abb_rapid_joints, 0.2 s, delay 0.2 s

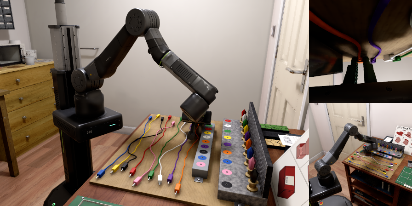R joints -12 60 63 53 85 53, 562 243 24, -40 73 -56, -87 -49 0, 11. Torso joints 391. Camera 1119 -547 407, -69 66 -30, 69 73 0
MoveAbsJ [-11.6,59.9,62.9,52.6,84.6,53.4], vmax, fine, tool0;
g_MoveTo 10.5;
Set_torso [390.7];

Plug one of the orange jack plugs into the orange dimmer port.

MoveAbsJ [-11.8,56.7,63.0,49.4,83.8,57.5], vmax, fine, tool0;
g_MoveTo 0.0;
